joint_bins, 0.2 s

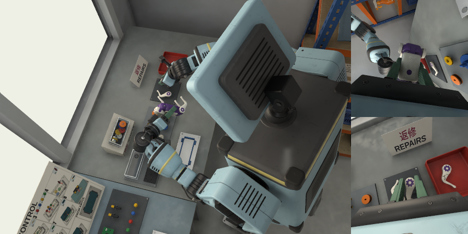R joints 79 27 -85 77 -139 54 51, 639 -136 63, 57 11 -81, 21 -98 2, 26. L joints 36 -5 -2 82 -108 90 161, 482 2 125, 0 -97 -24, 54 20 -82, 41. Torso joints 489. Base. Camera -19 451 1397, 33 -30 -89, -81 -57 -10

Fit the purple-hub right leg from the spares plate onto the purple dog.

140 142 124 155 153 125 82 1 128 128 128 128 128 128 128 73 128 128 128 128
